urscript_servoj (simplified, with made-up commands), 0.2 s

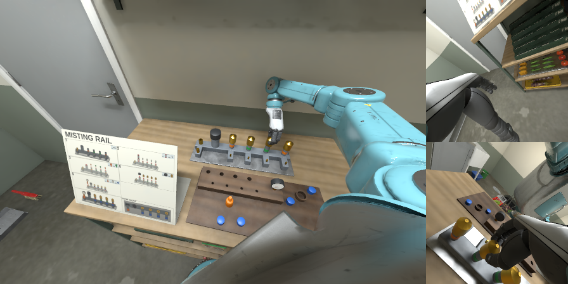R joints 82 62 -90 56 111 -110 -149, 387 -498 982, -1 1 -100, -81 59 1, 26, tips 15 25 124, 24 67 125, 6 67 126. L joints -59 35 12 113 22 -15 15, 150 400 754, 0 0 -100, -100 0 0, 96, tips 15 12 123, 21 -106 124, 4 -106 125. Torso joints 373. Base. Head -30 46. Camera 117 -40 1431, 61 -35 -71, -50 -87 0
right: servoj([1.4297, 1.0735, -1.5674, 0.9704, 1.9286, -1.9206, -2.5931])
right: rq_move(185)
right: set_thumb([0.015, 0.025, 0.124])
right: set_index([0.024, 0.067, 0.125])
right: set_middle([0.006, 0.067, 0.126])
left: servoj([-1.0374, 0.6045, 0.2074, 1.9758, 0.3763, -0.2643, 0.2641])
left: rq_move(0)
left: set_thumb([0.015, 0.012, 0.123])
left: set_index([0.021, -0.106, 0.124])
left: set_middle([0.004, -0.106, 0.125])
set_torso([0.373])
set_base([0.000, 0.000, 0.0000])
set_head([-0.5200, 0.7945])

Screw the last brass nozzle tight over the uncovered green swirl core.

right: servoj([1.4169, 1.0686, -1.5663, 0.9626, 1.9261, -1.9095, -2.6008])
right: rq_move(225)
right: set_thumb([0.016, 0.041, 0.120])
right: set_index([0.023, 0.060, 0.123])
right: set_middle([0.006, 0.059, 0.123])
set_base([0.000, 0.000, -0.0001])
